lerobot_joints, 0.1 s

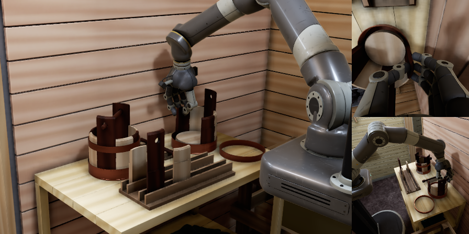R joints 31 48 28 80 -58 61 4, 731 -212 123, 15 -23 -96, 98 -13 18, 7, tips 0 -13 173, 30 12 176, 0 17 178, -30 12 176. Torso joints 805. Base. Camera -373 1008 630, 65 -69 -31, -73 -69 2
{"j1.pos": 31.2, "j2.pos": 48.0, "j3.pos": 28.4, "j4.pos": 79.5, "j5.pos": -58.1, "j6.pos": 60.5, "j7.pos": 4.4, "grip.pos": 5, "thumb_x.pos": 0.0, "thumb_y.pos": -13.2, "thumb_z.pos": 173.4, "index_x.pos": 30.3, "index_y.pos": 12.4, "index_z.pos": 176.1, "middle_x.pos": 0.0, "middle_y.pos": 17.3, "middle_z.pos": 178.2, "ring_x.pos": -30.3, "ring_y.pos": 12.4, "ring_z.pos": 176.2, "t1.pos": 804.8, "forward.pos": 0.0, "left.pos": 0.0, "turn_left.pos": 0.0}

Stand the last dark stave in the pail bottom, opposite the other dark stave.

{"j1.pos": 31.3, "j2.pos": 47.4, "j3.pos": 28.5, "j4.pos": 79.6, "j5.pos": -57.9, "j6.pos": 61.0, "j7.pos": 3.9, "grip.pos": 7, "thumb_x.pos": 0.0, "thumb_y.pos": -18.1, "thumb_z.pos": 173.8, "index_x.pos": 30.3, "index_y.pos": 16.9, "index_z.pos": 176.6, "middle_x.pos": 0.0, "middle_y.pos": 20.6, "middle_z.pos": 178.1, "ring_x.pos": -30.3, "ring_y.pos": 16.8, "ring_z.pos": 176.6, "t1.pos": 805.0, "forward.pos": 0.1, "left.pos": 0.0, "turn_left.pos": 0.0}
